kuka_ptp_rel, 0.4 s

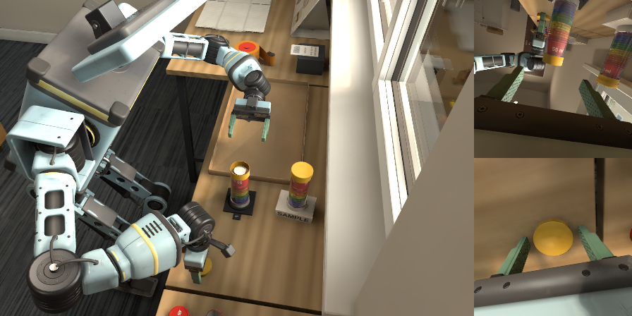R joints 116 71 -97 120 83 -80 51, 426 -340 12, 0 1 -100, 0 -100 -1, 78. L joints 88 44 -63 107 130 -39 118, 491 25 163, 0 -98 -17, 100 0 0, 90. Torso joints 342. Base. Camera 614 -846 1002, -12 67 -73, 98 17 0

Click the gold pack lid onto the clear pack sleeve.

R: PTP_REL {A1 0.01, A2 -0.12, A3 -0.03, A4 0.13, A5 -0.30, A6 -0.16, A7 0.36}
R: GRIP(20.4)
